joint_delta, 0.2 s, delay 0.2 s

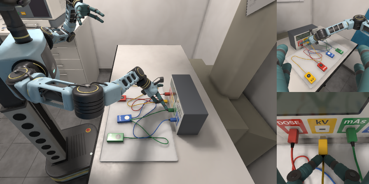R joints 97 47 -111 94 -132 62 -5, 644 -278 885, 65 -24 -73, -35 -94 0, 112, tips 19 -92 115, 19 92 115, -19 9 131, -19 -8 131. L joints 43 59 4 131 -63 70 -89, 370 133 1218, 33 -90 -29, -92 -38 10, 112, tips 19 66 131, 19 -66 131, -19 -66 131, -19 66 131. Torso joints 628. Base. Camera 314 -766 1457, 26 69 -67, 94 -35 1

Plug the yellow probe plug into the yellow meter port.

R497499499497496497502500t500500500i500500500m500486493r500514493 L500500500500500500500500 B500500500
